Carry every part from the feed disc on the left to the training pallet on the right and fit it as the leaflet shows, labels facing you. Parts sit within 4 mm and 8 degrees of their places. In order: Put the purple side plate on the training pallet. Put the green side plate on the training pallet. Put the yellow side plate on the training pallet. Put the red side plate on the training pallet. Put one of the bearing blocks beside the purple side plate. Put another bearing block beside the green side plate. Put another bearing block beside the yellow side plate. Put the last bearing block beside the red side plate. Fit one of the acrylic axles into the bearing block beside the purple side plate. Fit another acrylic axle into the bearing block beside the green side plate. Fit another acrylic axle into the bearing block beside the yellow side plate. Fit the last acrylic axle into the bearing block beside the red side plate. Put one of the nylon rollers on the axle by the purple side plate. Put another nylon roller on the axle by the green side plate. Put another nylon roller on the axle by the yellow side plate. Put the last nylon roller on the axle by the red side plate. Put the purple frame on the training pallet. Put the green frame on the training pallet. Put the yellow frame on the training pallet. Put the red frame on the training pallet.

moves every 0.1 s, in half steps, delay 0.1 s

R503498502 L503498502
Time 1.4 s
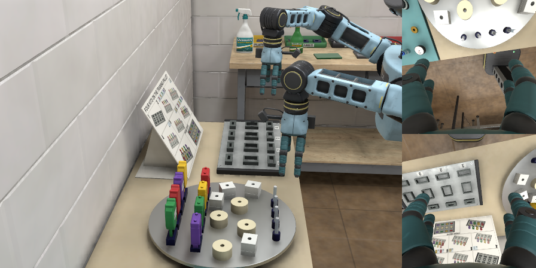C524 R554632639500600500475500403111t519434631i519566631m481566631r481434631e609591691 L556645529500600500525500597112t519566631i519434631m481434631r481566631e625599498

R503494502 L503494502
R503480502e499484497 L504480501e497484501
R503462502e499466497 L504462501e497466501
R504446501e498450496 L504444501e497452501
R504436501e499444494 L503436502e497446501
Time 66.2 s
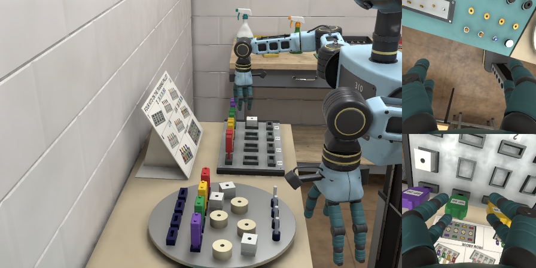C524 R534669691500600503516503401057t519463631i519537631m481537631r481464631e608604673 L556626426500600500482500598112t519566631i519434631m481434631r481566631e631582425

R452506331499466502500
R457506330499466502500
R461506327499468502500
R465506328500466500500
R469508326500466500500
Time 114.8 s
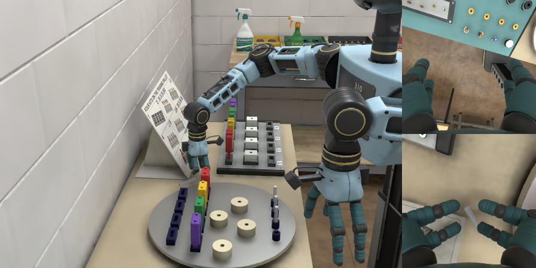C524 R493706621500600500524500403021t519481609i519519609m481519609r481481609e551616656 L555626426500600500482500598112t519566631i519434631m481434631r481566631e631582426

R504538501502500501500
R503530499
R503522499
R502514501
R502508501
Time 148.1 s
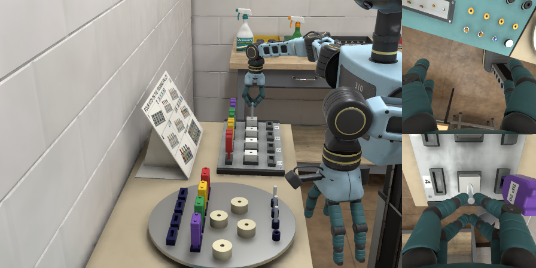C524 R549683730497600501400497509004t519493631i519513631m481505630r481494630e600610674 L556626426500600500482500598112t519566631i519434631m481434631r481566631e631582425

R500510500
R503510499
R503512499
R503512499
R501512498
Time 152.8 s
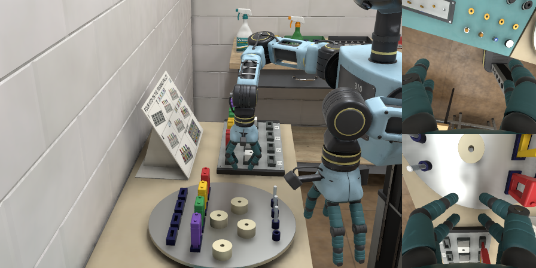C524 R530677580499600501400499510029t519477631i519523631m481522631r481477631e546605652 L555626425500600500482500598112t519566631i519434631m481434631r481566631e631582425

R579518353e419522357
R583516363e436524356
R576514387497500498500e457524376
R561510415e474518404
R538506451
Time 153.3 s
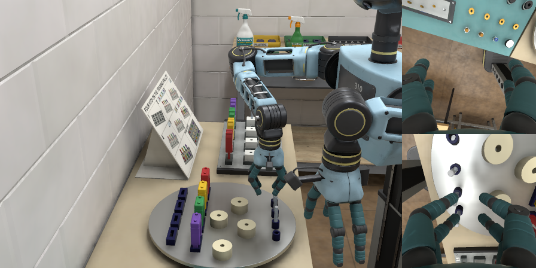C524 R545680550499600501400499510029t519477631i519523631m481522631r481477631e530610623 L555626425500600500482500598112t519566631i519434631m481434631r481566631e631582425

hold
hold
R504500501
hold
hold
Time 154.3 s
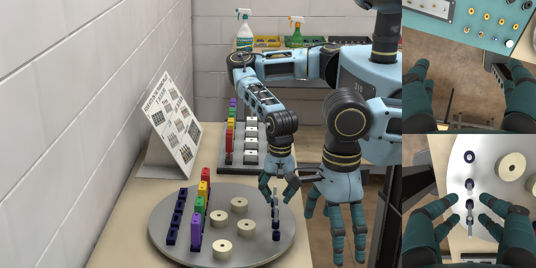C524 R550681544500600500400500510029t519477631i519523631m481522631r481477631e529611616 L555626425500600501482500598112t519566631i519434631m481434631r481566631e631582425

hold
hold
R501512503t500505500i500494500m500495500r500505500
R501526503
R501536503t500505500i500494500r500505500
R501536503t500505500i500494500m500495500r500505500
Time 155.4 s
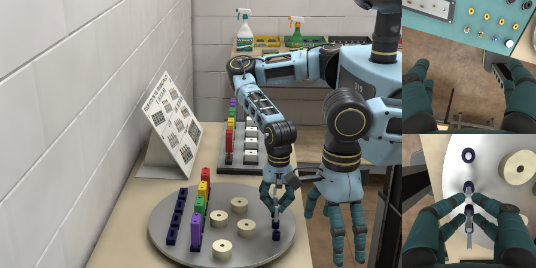C524 R550689544500600500400500510007t519488631i519511632m481513631r481488631e530615616 L555626425500600501482500598112t519566631i519434631m481434631r481566631e631582425

Rt500499499m500495500r500505500
Rm500495500r500505500
R501500503m500495500r500505500
R501484503t500502500i500497499m500498499r500502499
R501456503t500506498i500491497m500492496r500508496
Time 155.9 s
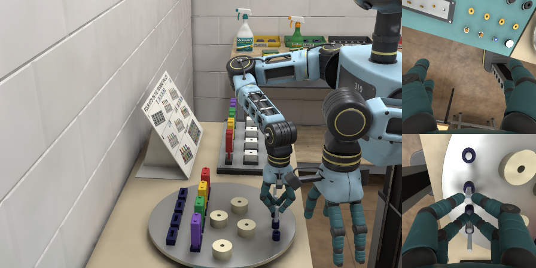C524 R550689544500600500400500510008t519487631i519511631m481507631r481493632e530615616 L555626425500600501482500598112t519566631i519434631m481434631r481566631e631582425

R501424503t500509496i500485493m500487492r500513492
R498400506t500510496i500484493m500486492r500515492e498450511
R489402519m500486493e502448526
R473424542e510456548
R454456573
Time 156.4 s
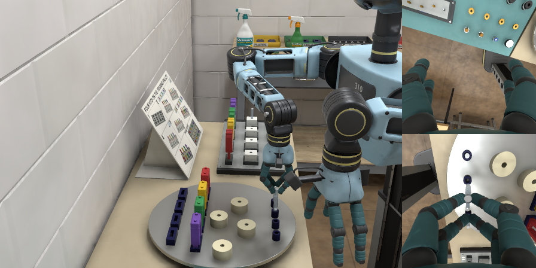C524 R548673546500600500400500510004t519489630i519509630m481506630r481495630e529608619 L556626425500600501482499598112t519566631i519434631m481434631r481566631e631582425

R436480607
R428494633
R428500650
R435502657e597496630
R446502662e610494622
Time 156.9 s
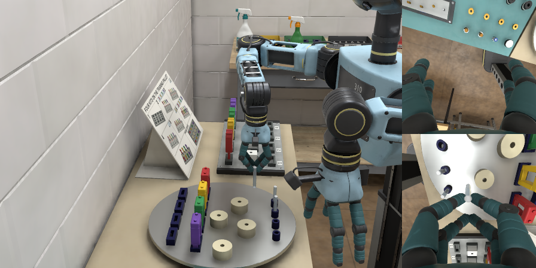C524 R534669569500600499400500510004t519489630i519509630m481506630r481495630e539605643 L555626426500600501482499598112t519566631i519434631m481434631r481566631e631582425

R459502666
R469504668
R481504672
R492504674
R502504674
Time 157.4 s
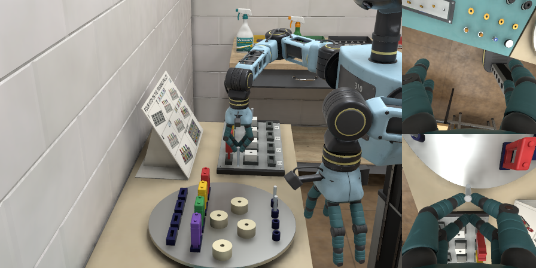C524 R525670603500600499400500510004t519489630i519509630m481506630r481495630e564605666 L555626425500600501482499598112t519566631i519434631m481434631r481566631e631582425

R512504673
R523504671e633506519
R530504671e622508509
R537506669e614510501
R542508668
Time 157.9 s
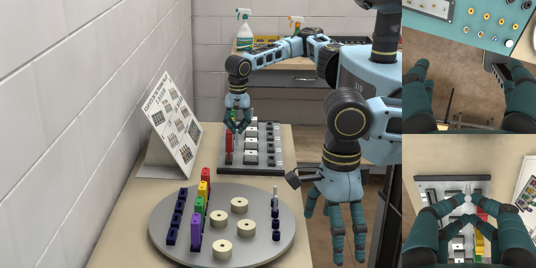C524 R527670639500600499400500510004t519489630i519509630m481506630r481495630e593606674 L556626426500600501482499598112t519566631i519434631m481434631r481566631e631582425

R548510667
R551512666
R556512665e560500488
R559510665e547502489
R558514659e530508492
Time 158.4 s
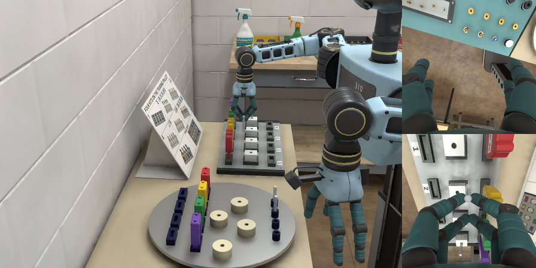C524 R536673674500600499400500510004t519489630i519509630m481506630r481495630e611606672 L556626426500600501482500598112t519566631i519434631m481434631r481566631e631582425

R556520651
R548532628
R538542597
R526540561
R514526532
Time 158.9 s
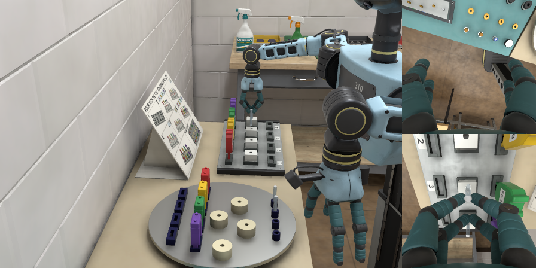C524 R545678701500600499400500510004t519489630i519509630m481506630r481495630e614607672 L556626426500600500482500598112t519566631i519434631m481434631r481566631e631582425

hold
Rt500508497i500488495m500488495r500512495
Rt500504498i500493497m500493497r500507497
Rt500503499i500494498m500495498r500505498
hold
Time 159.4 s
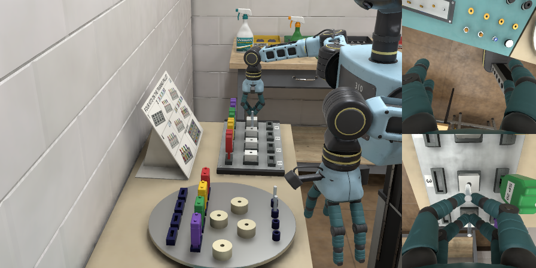C524 R546681703500600500400500510004t519489630i519509631m481506630r481495631e613607672 L556626426500600500482500598112t519566631i519434631m481434631r481566631e631582425

hold
R501500498
hold
hold
R501498498
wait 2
R500500500496500502500
R501504503492500504500
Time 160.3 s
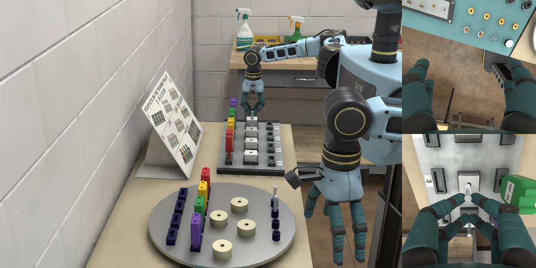C524 R546681703500600500400500510005t519488630i519509631m481507630r481494631e613607672 L556626426500600500482500598112t519566631i519434631m481434631r481566631e631582425

R499506504491500506500
R501510506
R501512503
R503512499
R501512498
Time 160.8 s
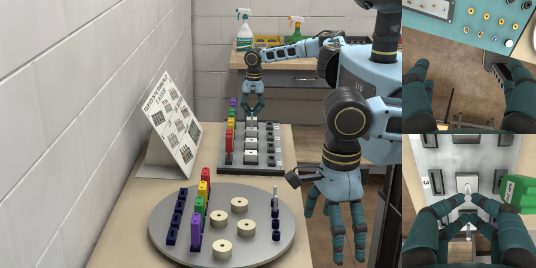C524 R546683704497600496401498510005t519488630i519509631m481507630r481494631e612608672 L556626426500600500482500598112t519566631i519434631m481434631r481566631e631582425

R501512498
R501510498
R503510499
R503512499
R503512499
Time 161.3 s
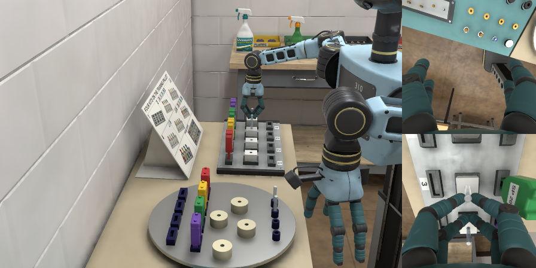C524 R546685704497600496401498510005t519488630i519509631m481507630r481494631e612608672 L556626426500600500482500598112t519566631i519434631m481434631r481566631e631582425

R500512500
R500512500
R500512500
R503512499
R503508499
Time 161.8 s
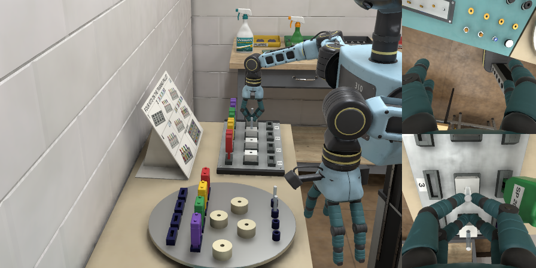C524 R545688704497600495401498510005t519488630i519509631m481507630r481494631e611609672 L556626426500600500482500598112t519566631i519434631m481434631r481566631e631582425

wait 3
Rt500502500i500497499m500497499r500503499
Rt500501500i500499500m500501500r500501500
Rt500498500i500502500m500502500r500498500
R501496498t500496500i500504500m500504500r500496500
R501478498t500489500i500512500m500512500r500486500
R501454498t500489500i500512500m500513500r500485500
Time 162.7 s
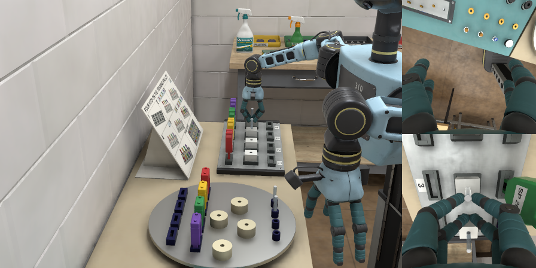C524 R546689704497600496401498510009t519486631i519511631m481509631r481492631e611609672 L556626426500600500482500598112t519566631i519434631m481434631r481566631e631582425

R499422497t500494500i500509500e521496495
R496400492t500499500i500504500m500506500
R482408473
R466432447
R442460411
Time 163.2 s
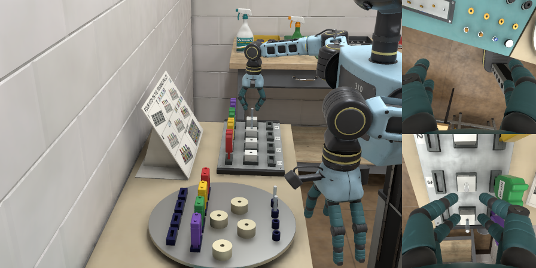C524 R545674702497600496401497510029t519477631i519523631m481522631r481478631e614607672 L556626426500600500482500598112t519566631i519434631m481434631r481566631e631582425

R426480381
R419492360501500498500e454500510
R422498349e442502511
R429502342e437500510
R437502338e431496508
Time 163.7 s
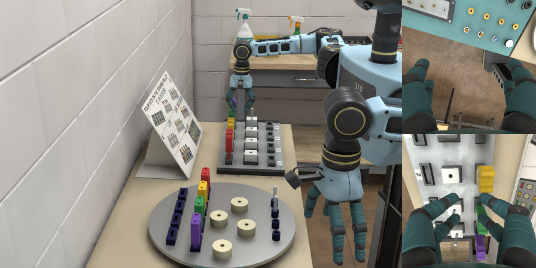C524 R531669678498600497401498510029t519477631i519523631m481523631r481478631e607606673 L556626426500600500482500598112t519566631i519434631m481434631r481566631e631582425

R450504332500500500500e426498505
R462504330
R475508328
R487510326
R501516326498498499500
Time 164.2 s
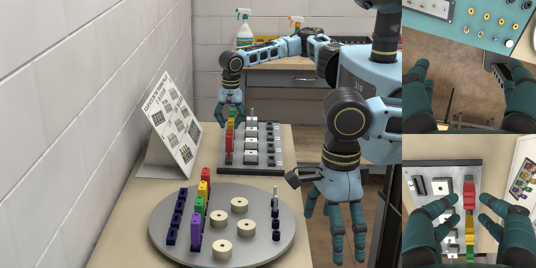C524 R520670644498600499401499510029t519477631i519523631m481523631r481478631e591605674 L555626426500600500482500598112t519566631i519434631m481434631r481566631e631582425

R513518327
R526520328498500499500
R539522330500500500500
R551522334e381502447
R562522336e378504430
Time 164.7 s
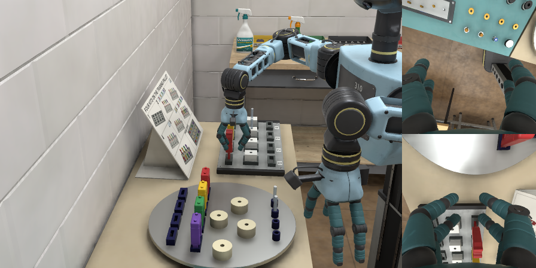C524 R523674608499600500400499510029t519477631i519523631m481523631r481478631e569606668 L555626426500600500482500598112t519566631i519434631m481434631r481566631e631582425

R572520343498500499500
R581520347
R587520353498500499500
R591520361
R581518386
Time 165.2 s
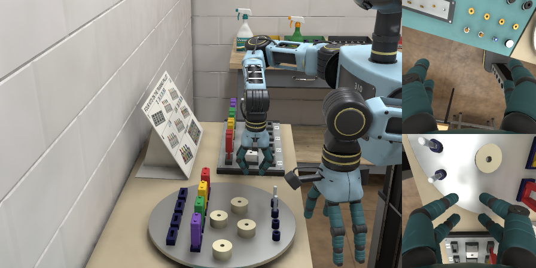C524 R538679575499600501400499510029t519477631i519523631m481523631r481478631e544608649 L555626425500600500482500598112t519566631i519434631m481434631r481566631e631582425

R566514414498500499500e448522403
R544508450
hold
hold
hold
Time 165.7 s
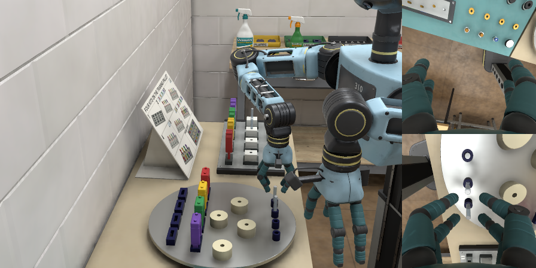C524 R551681558500600501400500510029t519477631i519523631m481523631r481478631e533612631 L556626425500600500482500598112t519566631i519434631m481434631r481566631e631582425

R502500501
hold
R502506501t500505500i500494500m500495500r500505500
R502520501
R501530503t500505500i500494500m500495500r500505500
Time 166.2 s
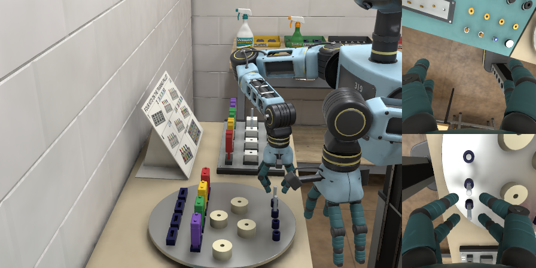C524 R551682558500600500400500510027t519478631i519522631m481522631r481478631e533613631 L555626425500600501482500598112t519566631i519434631m481434631r481566631e631582425

R501536503t500505500i500494500m500495500r500505500
R501532503t500505500i500494500m500495500r500505500
R503524502t500505500i500494500m500495500r500505500
R502516501t500505500i500494500m500495500r500505500
Rt500505500i500494500m500495500r500505500
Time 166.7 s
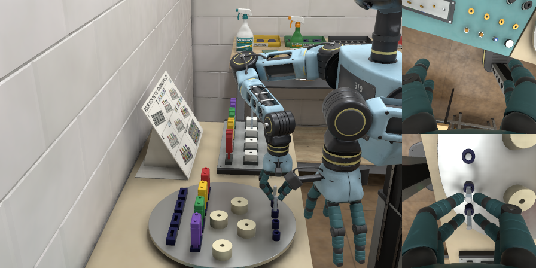C524 R551688558500600500400500510009t519487631i519512631m481514631r481486631e534616630 L555626425500600500482500598112t519566631i519434631m481434631r481566631e631582425

Rt500499500i500499499m500495500r500505500
Rt500499500i500500499m500495500r500505500
Rm500495500r500505500
Rt500502499i500497499m500499499r500501499
Rt500506498i500491497m500495497r500505497
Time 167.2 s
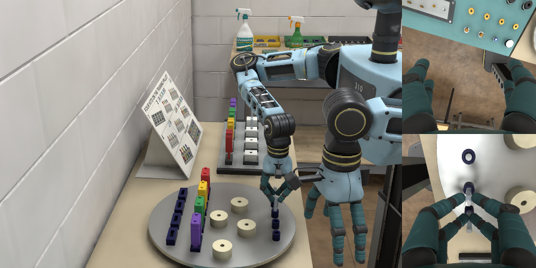C524 R551689558500600500400500510008t519487631i519511631m481507631r481493631e534617630 L555626425500600500482500598112t519566631i519434631m481434631r481566631e631582425

Rt500507497i500489496m500492496r500508496
R502498504t500505498i500492497m500494497r500506497
Rt500505498
Ri500492497
R502500504
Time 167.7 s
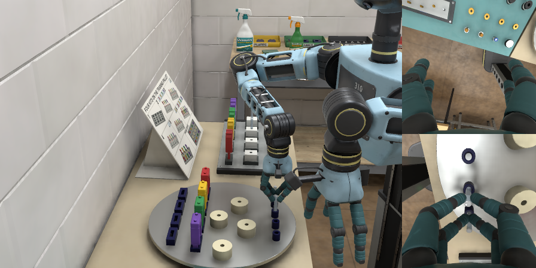C524 R551689558500600500400500510004t519489631i519510631m481506630r481494630e534617630 L555626425500600501482500598112t519566631i519434631m481434631r481566631e631582425

Rm500494497r500506497
Rt500506498i500491496
Rm500493497r500507497
R502494501i500490496
R501472503
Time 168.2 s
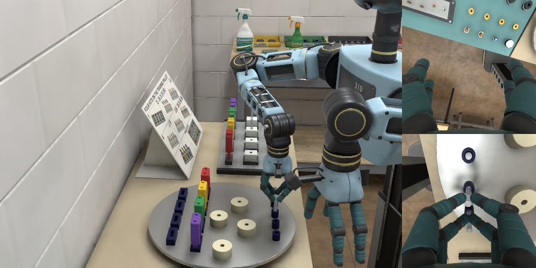C524 R551689558500600500400500510004t519489631i519509631m481506630r481494630e534617630 L555626425500600501482500598112t519566631i519434631m481434631r481566631e631582425

R501444503m500492497r500508497
R501412506t500507497i500489495e498454511
R496394509t500508497i500488495m500490496r500510496e500446517
R481406528t500509496i500486494m500489494r500511494e513450541
R464430553t500510496i500485493m500487493r500513493e531458565
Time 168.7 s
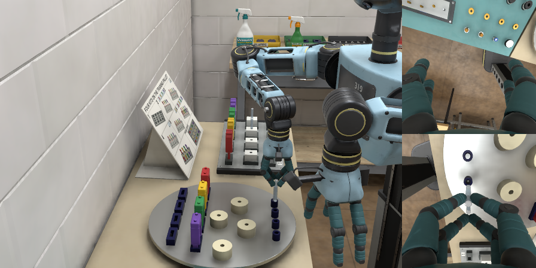C524 R550674559500600500400500510004t519489631i519509631m481506630r481494630e534610632 L555626425500600501482500598112t519566631i519434631m481434631r481566631e631582425

R440454587i500484493
R426468614
R421474635
R425476645
R433478650
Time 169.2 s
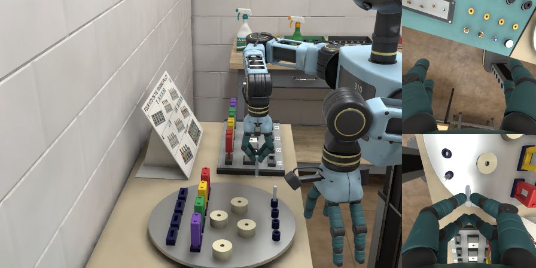C524 R536665579500600499400500510003t519489630i519509631m481506630r481495630e546604652 L555626425500600501482499598112t519566631i519434631m481434631r481566631e631582425

R444478656
R458478660
R470478664
R485478667
R498478669
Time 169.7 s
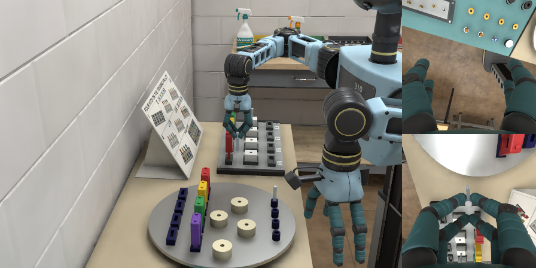C524 R525661611500600499400500510003t519489630i519509631m481506630r481495630e571604669 L555626425500600501482499598112t519566631i519434631m481434631r481566631e631582425

R514480667
R527484665e614510511 Le498500499
R538506653e608516502
R546532641
R553562631
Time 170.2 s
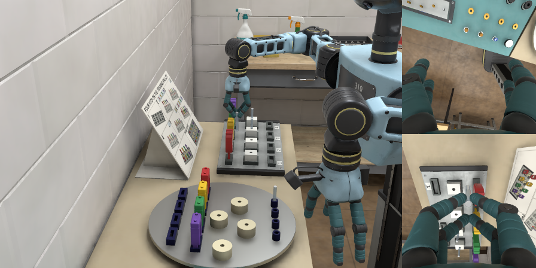C524 R528658644499600499400500510003t519489630i519509631m481506630r481495630e596605674 L556626426500600501482499598112t519566631i519434631m481434631r481566631e631582425

R558580627
R565588620
R567588614
R562574594e548500487
R548558572e534506489 Le499496502
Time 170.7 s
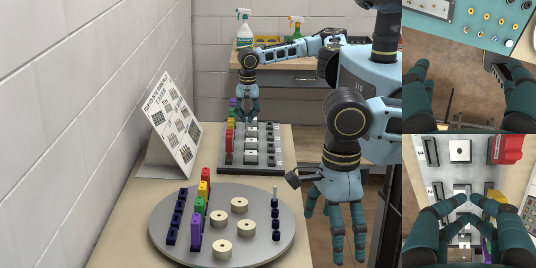C524 R539675670500600499400500510003t519489630i519509631m481506630r481495630e613606672 L556626426500600500482500598112t519566631i519434631m481434631r481566631e631582425

R531534543
R515516520
hold
Rt500506498i500489495m500492496r500508496
Rt500504499i500493497m500496498r500504498
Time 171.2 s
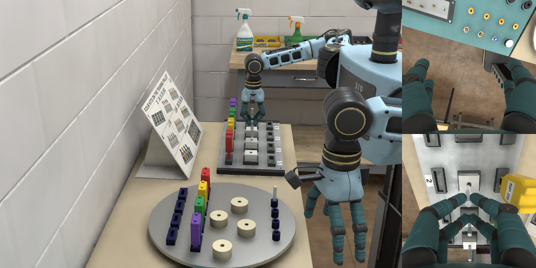C524 R543681677500600500400500510003t519489630i519509631m481506630r481494630e617607671 L556626426500600500482500598112t519566631i519434631m481434631r481566631e631582425

hold
hold
hold
R501500498
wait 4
R499502497
R498506496503500499500
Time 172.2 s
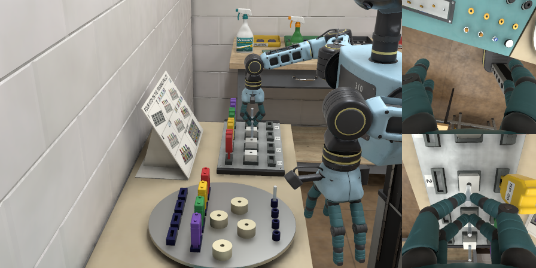C524 R544681677500600500400500510004t519489631i519509631m481506630r481494630e617607671 L556626426500600500482500598112t519566631i519434631m481434631r481566631e631582425

R496510495506500499500
R498512496
R501512498
R503512499
R503512499
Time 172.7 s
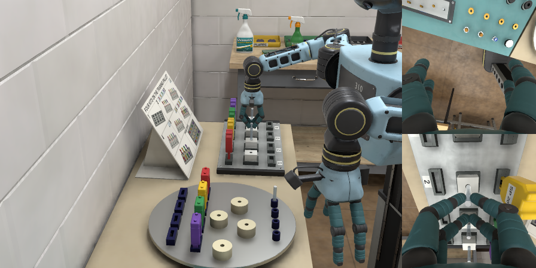C524 R543683676500600503400500510004t519489631i519509631m481506630r481494630e616606671 L556626426500600500482500598112t519566631i519434631m481434631r481566631e631582425

R503512499
R501512498
R502512501
R502512501
R502512501
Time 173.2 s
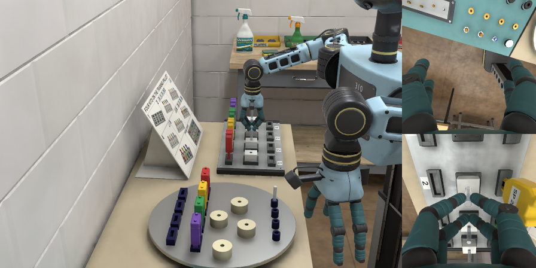C524 R543686676500600503400500510004t519489631i519509631m481506630r481494630e615606671 L556626426500600500482500598112t519566631i519434631m481434631r481566631e631582425

R501512498
R503512499
R502512501
R500512500
R500510500
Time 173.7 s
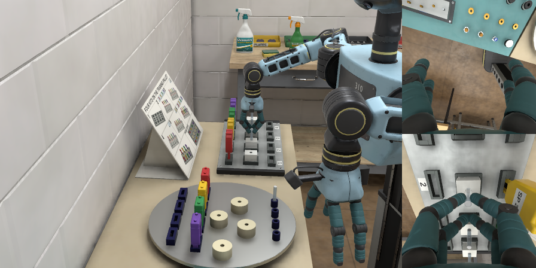C524 R543688676501600503400500510004t519489631i519509631m481506630r481494630e614606672 L556626426500600500482500598112t519566631i519434631m481434631r481566631e631582425

hold
R502498501t500507497i500491496m500493497r500507497
R502498501
hold
Rt500506498
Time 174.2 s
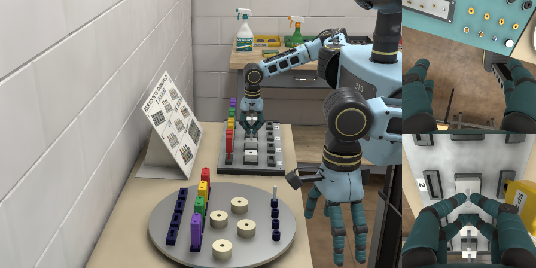C524 R543689676500600503400500510004t519489631i519509631m481506630r481494630e614606672 L556626426500600500482500598112t519566631i519434631m481434631r481566631e631582425

hold
hold
R503486499t500504498i500493497m500495498r500505498
R502472501
R502462501
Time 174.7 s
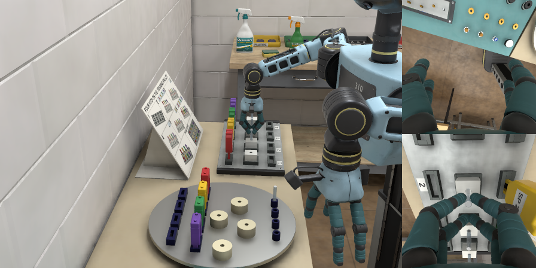C524 R543688676500600503400500510004t519489631i519509631m481506630r481494630e614606672 L556626426500600500482500598112t519566631i519434631m481434631r481566631e631582425

R503462499
R501472498
R501484498
hold
hold
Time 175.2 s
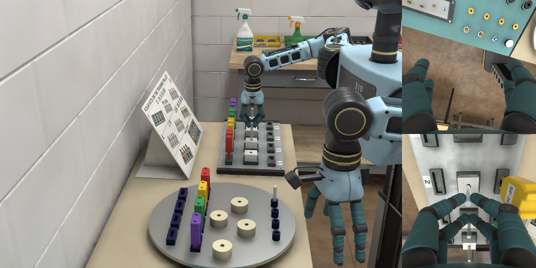C524 R543682676500600503400500510004t519489631i519509631m481506630r481494630e616605671 L556626426500600500482500598112t519566631i519434631m481434631r481566631e631582425

hold
R502500501501500503500
R503498499502500504500
R504502498503500507500
R504506498
R503510499
